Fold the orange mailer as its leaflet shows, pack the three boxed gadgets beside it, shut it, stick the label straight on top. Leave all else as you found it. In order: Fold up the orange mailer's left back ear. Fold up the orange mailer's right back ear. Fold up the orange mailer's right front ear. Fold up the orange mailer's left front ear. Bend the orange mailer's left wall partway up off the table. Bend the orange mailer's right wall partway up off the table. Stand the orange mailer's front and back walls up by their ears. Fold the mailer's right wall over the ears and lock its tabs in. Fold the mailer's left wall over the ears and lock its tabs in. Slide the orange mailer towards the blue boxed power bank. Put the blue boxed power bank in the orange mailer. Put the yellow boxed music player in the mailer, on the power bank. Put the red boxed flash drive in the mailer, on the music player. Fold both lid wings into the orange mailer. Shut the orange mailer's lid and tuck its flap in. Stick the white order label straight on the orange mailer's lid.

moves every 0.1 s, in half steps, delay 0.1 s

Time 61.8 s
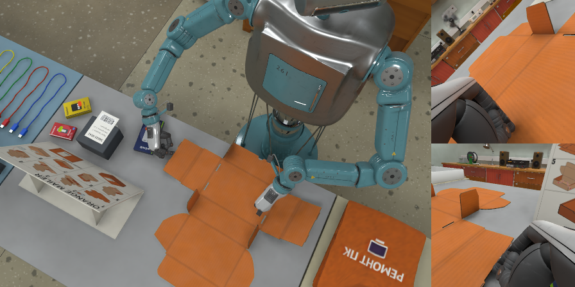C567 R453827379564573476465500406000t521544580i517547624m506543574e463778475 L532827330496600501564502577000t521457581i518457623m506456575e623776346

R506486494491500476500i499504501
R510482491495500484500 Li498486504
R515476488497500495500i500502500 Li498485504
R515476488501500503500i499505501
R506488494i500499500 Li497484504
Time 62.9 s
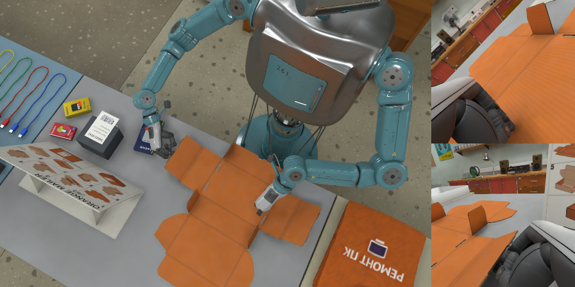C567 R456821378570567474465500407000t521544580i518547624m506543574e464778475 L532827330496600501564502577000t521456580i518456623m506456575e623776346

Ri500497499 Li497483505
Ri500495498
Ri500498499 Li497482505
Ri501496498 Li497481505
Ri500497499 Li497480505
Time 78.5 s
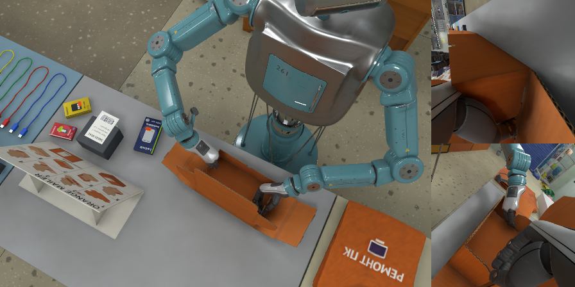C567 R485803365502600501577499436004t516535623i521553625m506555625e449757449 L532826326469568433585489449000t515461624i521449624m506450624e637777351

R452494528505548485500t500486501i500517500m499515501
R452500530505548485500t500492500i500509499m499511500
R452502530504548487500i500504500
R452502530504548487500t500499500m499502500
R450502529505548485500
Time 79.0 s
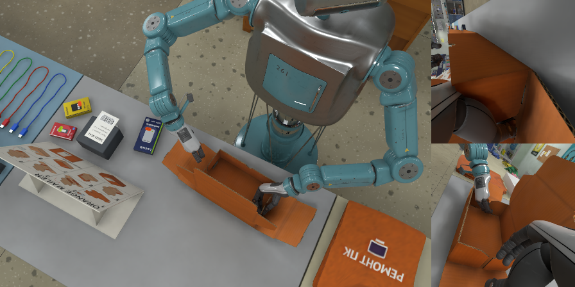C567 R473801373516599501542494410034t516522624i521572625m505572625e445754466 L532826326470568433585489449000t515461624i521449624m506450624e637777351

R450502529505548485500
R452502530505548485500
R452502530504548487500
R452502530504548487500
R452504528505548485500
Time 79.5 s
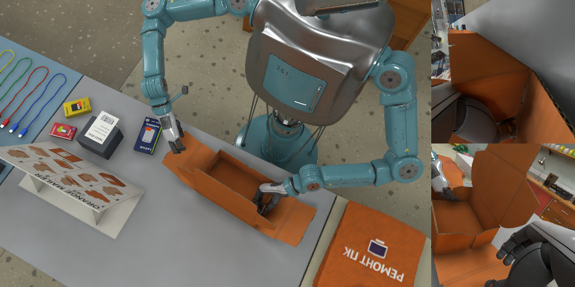C567 R460801382528596495498495400035t515521624i521572626m504572625e445748481 L532826326470568433585489449000t515461624i521449624m506450624e637777351

R457514526508548482500
R463528523510546478500
R471550518511542474500
R481562513512534472500
R492544506506520481500
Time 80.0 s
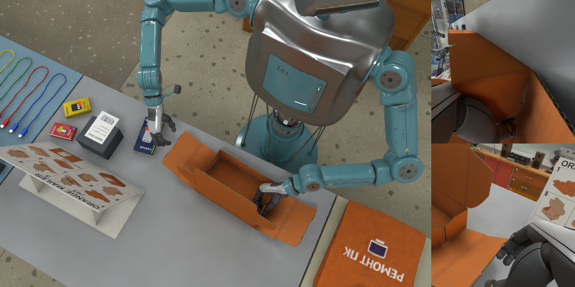C567 R451808388544589487458508410035t515521624i521572626m504572625e446747486 L532826326470568433585489449000t515461624i521449624m506450624e637777351

R497518501503508492500
hold
hold
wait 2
R501498498
R501498496
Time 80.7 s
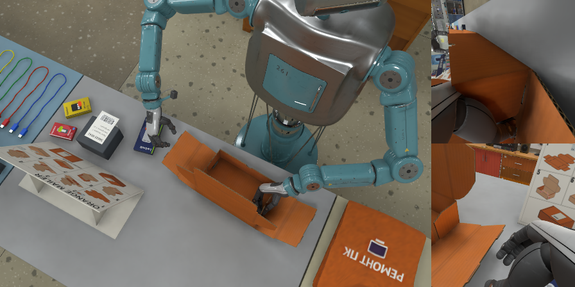C567 R451812388548587486453512413035t515521624i521572626m504572625e446748486 L532826326470568433585489449000t515461624i521449624m506450624e637777351

hold
hold
hold
R517526493499500497500e501510492
R536548487497500495500
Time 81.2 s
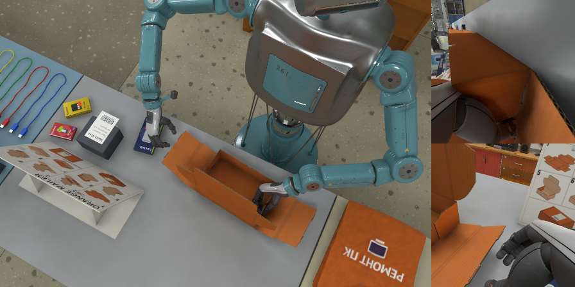C567 R453816387549586486453513413035t515521624i521572626m504572625e446749485 L532826326470568433585489449000t515461624i521449624m506450624e637777351

R549546474497502497500
R556532466
R559524463501500503500
R559520463
R549500468497498497500
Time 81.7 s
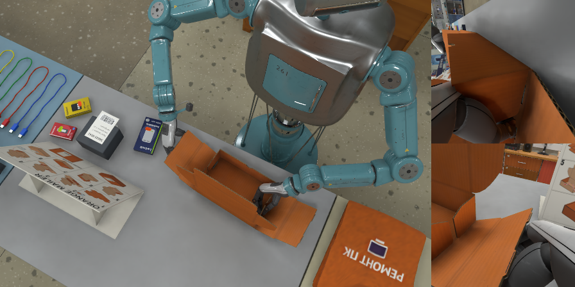C567 R467823379549586485453512413035t515521624i521572626m504572625e450760478 L532826326470568433585489449000t515461624i521449624m506450624e637777351

R538482475490496492500
R525474481480492489500
R519478487472486488500
R513484492468482494500
R509488492467482497500
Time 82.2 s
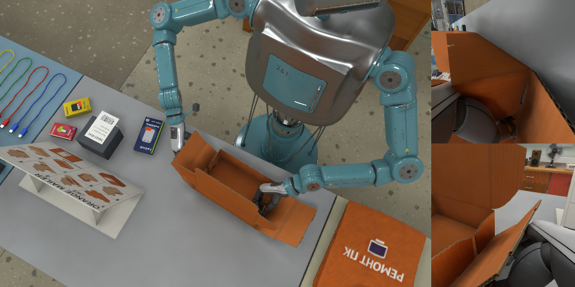C567 R474817375558578475462498407035t515521624i521572626m504572625e450760478 L532826326469568433585489449000t515461624i521449624m506450624e637777351

R507492492468482500500
R508494490468482502500
R508492490467480504500
R507490492468478506500i501500500
R505488491468478506500
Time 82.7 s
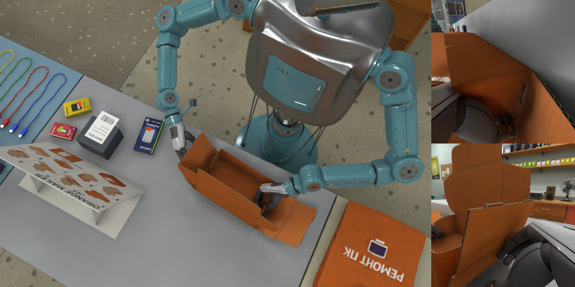C567 R476815372562570464479470407035t515521624i521572626m504572625e457770480 L532826326469568433585489449000t515461624i521449624m506450624e637777351

R505490491470478509500
R505490491471476511500
R506488489473476512500
R508488488475476513500i501501500
R508488488476474515500
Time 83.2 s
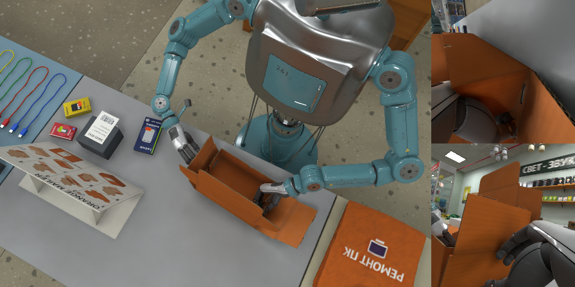C567 R477811370563566459502446416035t515521624i521571625m504572625e464779475 L532826326468568433585489449000t515461624i521449624m506450624e637777351

R509488486476474515500
R509490486478476516500i500502500
R511492485481476519500i500503500
R513494486482474521500
R516494484484474522500
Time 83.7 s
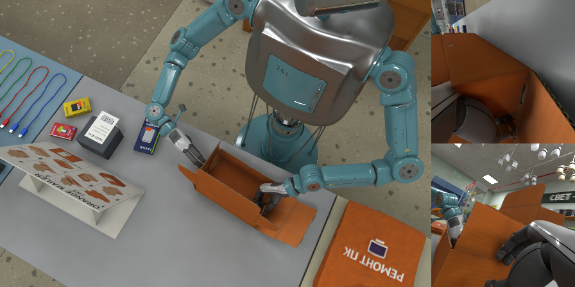C567 R480808366561569461534433434035t515521624i522571625m504572625e465780464 L532826326469568433585489449000t515461624i521449624m506450624e637777351

R514496484483476524500
R516498484485474525500i500503501
R518500485490474524500i500505501
R520502484490474524500i500507502e488484462
R523504482492474525500i500509502m500503501 L506520500
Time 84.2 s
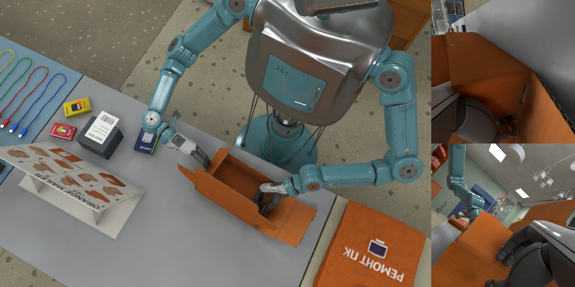C567 R483808363555576465559435452032t515521624i521567624m504569624e462777455 L532826326469568433585489449000t515461624i521449624m506450624e637777351

R524506479497484520500i500510502
R523512476504494514500m500504501
R515524482507500511500i500503500
R505536485508502509500i500497499
R498540487508502509500i500495499m500503501
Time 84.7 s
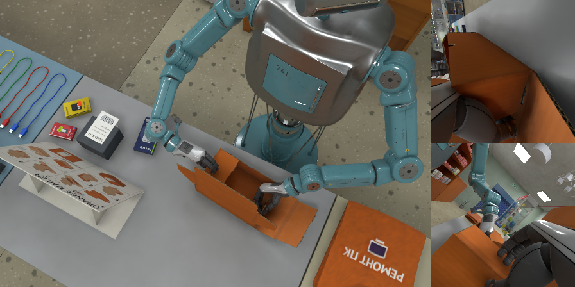C567 R486812359547583470571445456038t515522624i521575625m504574625e462776448 L533826326469568433585489449000t515461624i521449624m506450624e637777351

R494540485510500514500m500501501
R496536486516500522500
R499532485519502530500i500497500m500499500
R501528485521502532500m500497500
R502524488521502532500i500496500
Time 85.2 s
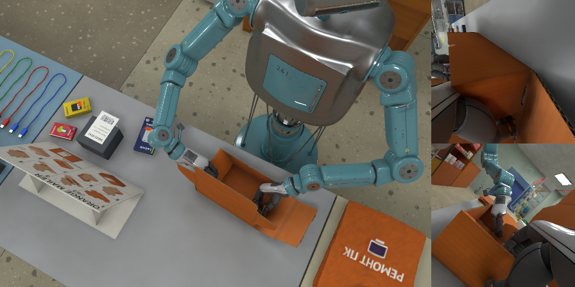C567 R485820356526595483580469449037t515521624i521574625m504574626e462773442 L532826326469568433585489449000t515461624i521449624m506450624e637777351

R503520491520500534500i500496500m500497500
R504516493519500532500m500497499
R502510494513500519500i500497500
R501504498
hold
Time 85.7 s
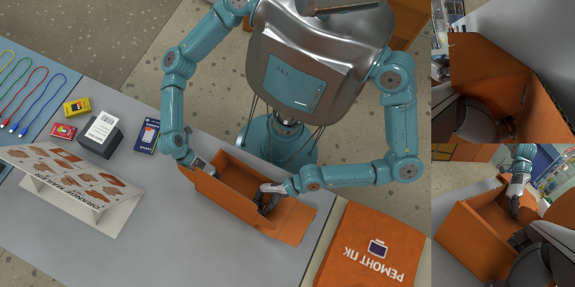C567 R485823355509599494584490447035t515521624i521571626m504571625e461770438 L532826326469568433585489449000t515461624i521449624m506450624e637777351

Ri499498500
Rm499499500
R500502500503502505500t500504500m499500500
R501504503510502514500i500499500m500501500
R501508504508502520500t500504500m501500500
R500510506497502516500t500504500
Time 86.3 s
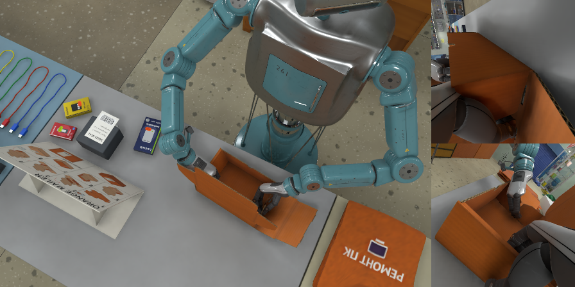C567 R485824356500600498584499446031t516525624i521571626m504572625e460769437 L532826326469568433585489449000t515461624i521449624m506450624e637777351

R495510509487502513500t500504500
R492508510481500513500
R492508510478500516500t499503500e485502544
R490508511478500516500t499503500
R490508509478500516500t500503500i500497499m500499499
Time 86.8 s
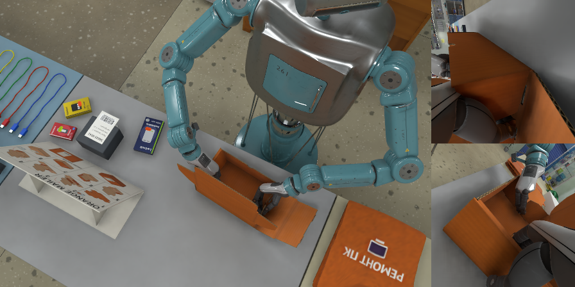C567 R484824357488597481584500445030t515530624i521575626m504575626e458770446 L532826326469568433585489449000t515461624i521449624m506450624e637777351

R493508508478500514500t500503500m500498499
R493508508480500514500t500503500i500497499m500498499
R494508506483500513500i500499499m500499499
R494506504485500512500t500503501i500499500
R495504503488500511500t500503500i500499500m500499500
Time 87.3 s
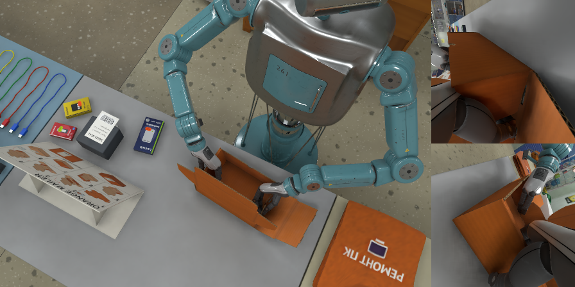C567 R484825358478591465584499445028t515533624i521577625m504576626e457772455 L532826326469568433585489449000t515461624i521449624m506450624e637777351

R495504503491500508500t500503500i501500500m500499500
R496504501t500505500m500499500
hold
Ri500499500
Rt500503498i500497500m500497499
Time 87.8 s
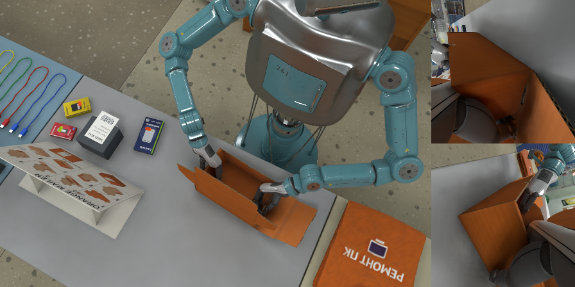C567 R483825358474588461584500445026t515538625i521580625m504578626e457772457 L532826326469568433585489449000t515461624i521449624m506450624e637777351

R496502501500500500500t502516493i499488499m500492498
R493502502497500497500t503528486i499479496m500488496
R493502502496500494500t504532483i499475494m500486496
R494502500497502495500t504530484m500486496
R496500499499500496500
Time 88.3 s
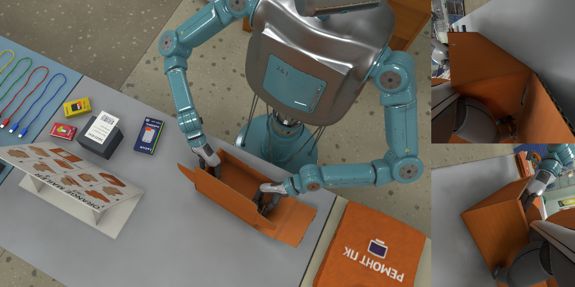C567 R482825359477588459583496445011t515545622i521571624m504571624e457772458 L532826326469568433585489449000t515461624i521449624m506450624e637777351

R501500498499500497500t504527485m500490497
Rt504528485i500485496m500492498
R501498498t504526487i500487497m500493498
Rt503519491i500493498m500496499
Rt503521490i499491498m500496499
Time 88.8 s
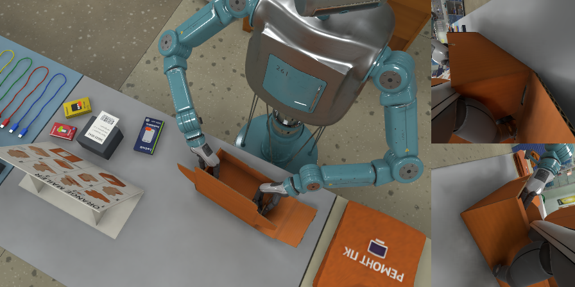C567 R482825359477589460583496445008t516546622i521569624m504569624e457772458 L532826326469568433585489449000t515461624i521449624m506450624e637777351

Rt502518491i499493498m500497499
R503500497
hold
Rt502520490i500492498m500496498
Rt503523488i499490497m500495498
Rt504526486i499487497m500494498
Rt504527485i499486496m500493498
R500498500497498497500t504529484i500485495m500491497
R497498503495498496500
R497500503495498496500t504529484
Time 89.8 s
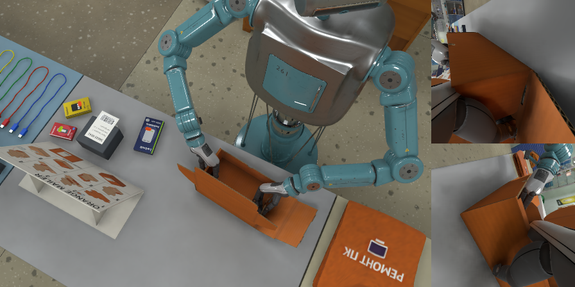C567 R482825359478589459583495445004t516547622i521565623m504566624e457772459 L533826326469568433585489449000t515461624i521449624m506450624e637777351

R497500501495498496500t503529484i499487496m500493498
R497500501495498496500
Rt503526486i499488496
Rt502520491i499491498m500494498
Rt502523488i499489497m501493497
R500500500i499488497
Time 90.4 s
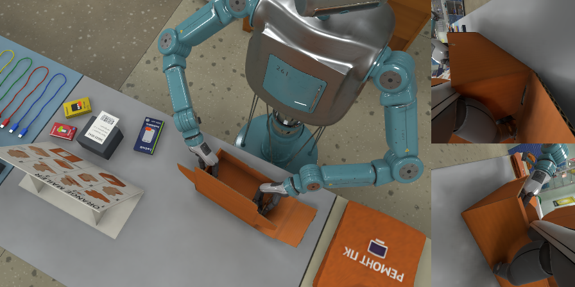C567 R482825359480588458583493445004t515548623i521566624m504567624e456772459 L532826326469568433585489449000t515461624i521449624m506450624e637777351

R503500499496500507500t502518491i500492498m500494498
R505500497492500518500t501512495i500496499m500496499
R507500498490498522500t500505498i500500499m500498500
R509502499489498526500t498503499i500501500m500499499
R511506499482500528500t497503499i500501500
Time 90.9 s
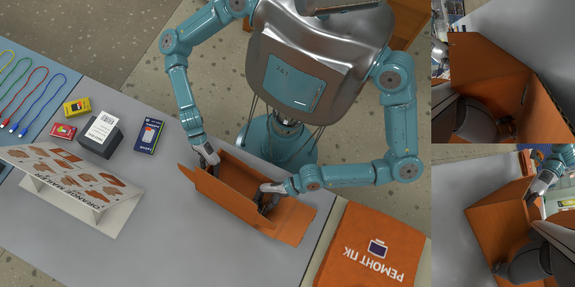C567 R482824359468583454584502445006t517546624i521568624m504568624e458773460 L532826326469568433585489449000t515461624i521449624m506450624e637777351

R510514501475500525500i500502500
R506520502480498516500t499506498m500501501
R503528503490498509500t499506497i500501500m500502501
R501534504t499507497i500501501
R501540504t499507497
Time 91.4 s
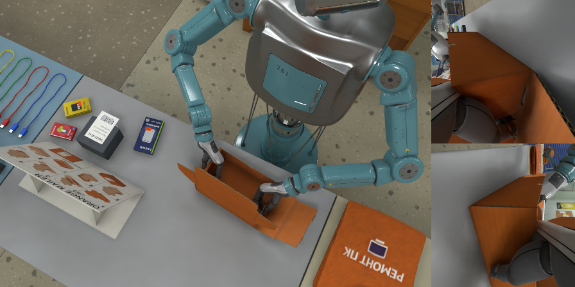C567 R483824358460574446583504444012t517542625i521570624m504568625e461776463 L533826326469568433585489449000t515461624i521449624m506450624e637777351

R500542506t499507498
R498544506
R497502497500500500500t500508498 L499502497500500500500
hold
hold
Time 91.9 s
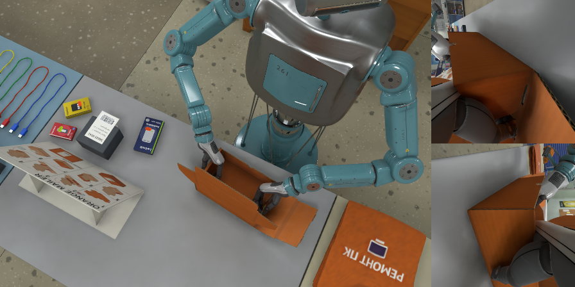C567 R482824357461577449583504444012t515542625i521570625m504569625e460776462 L532826326470569434585489449000t515461624i521449624m506450624e637777350

R504502501t501506498
hold
hold
hold
hold
hold
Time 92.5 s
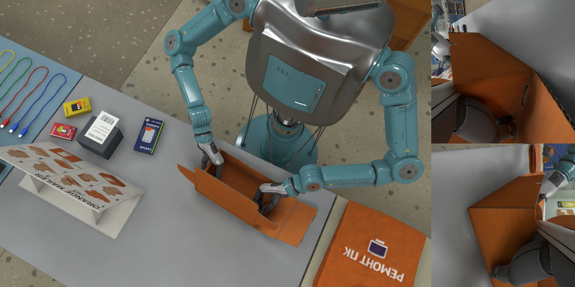C567 R483824358460575447583504444012t516542625i521570625m504569625e461776463 L532826326469568434586489449000t515461624i521449624m506450624e637777351

Rt500506498
R502508501t501513495i500496499m500498500 Lt502480492i499511495m499505497
R502512501t502524489i499488497m500494498 L500502500t500498500i500501500m500501500
R504514501499498502500t504534481i499481494m500490497 L501480503t500501500i500499500m500499500
R504514501504498508500m500492497 L504436508t500501500i500499500m501498500
R506512502504498512500t504533482i500485495m500493498 L507402511500498500500t500501499i500498499m501498499
R506512500506498515500 L513390513504496501500t500502500i500498500m500497500
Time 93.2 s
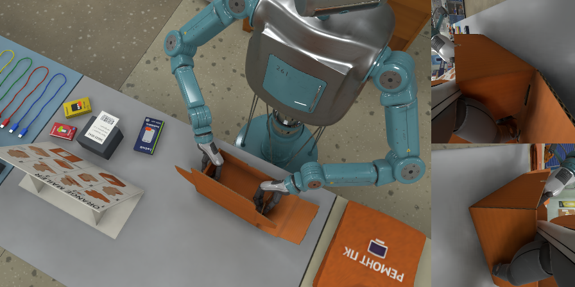C567 R482824357458575449583508444003t516546623i520565624m504564623e461777461 L533817327469568433586489449001t516464625i521447625m506448624e639774348

R504512501507500511500 L521406507511488504500t499507499i500490500m500490500
L532442494526476505500t499512500i500484501m499485501
L537474483535468508500t500513500i500484501m499485501
L540490476537464508500t500509500m498489501
L538496475537464508500
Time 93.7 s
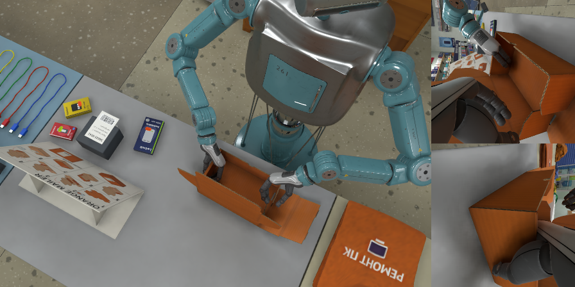C567 R483824357454574450582514445003t516547624i521565624m504565624e462778460 L542800326479581446595504469031t515477624i521430625m505431625e645769347

L538500475538464507500m499497500
L541500474538464507500
L541500474537464508500
R499512504501500503500 L541500474535464508500
L541500474535464508500
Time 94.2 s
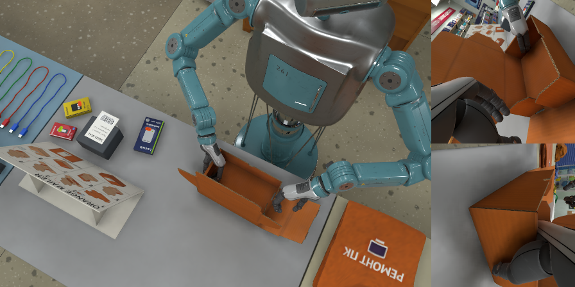C567 R483824357454574450582513445003t516547624i521565624m504565624e462778460 L552800321487594469599515502035t515478624i521429625m504428625e653765349

L541500474537466508500
L543500472538466507500
L543500472538464507500
L543502474537464508500
L543502474537464508500
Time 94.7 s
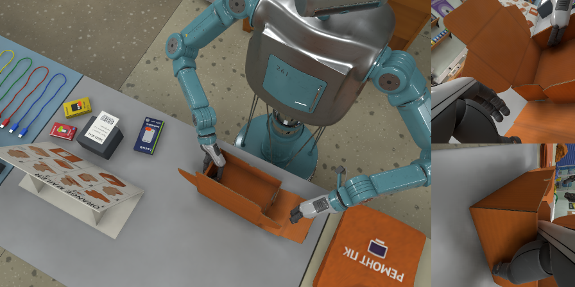C567 R483824357454574450582514445003t516547624i521565624m504565624e462778460 L564800315485599498591514539035t515479624i521429625m504428625e661759351

L543504474538464507500
L540510476536464506500
L537518477536466506500
L532534481538466507500
L524558485538464507500
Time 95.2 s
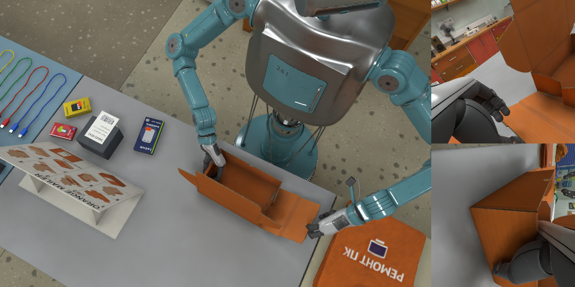C567 R483824357454574450582514445003t516547624i521565624m504565624e462778460 L574803310475593526573501569035t515479624i521429625m504428625e665757353

L514558490530470504500
L506534496515486501500
hold
L498500499500500500500
L498500499
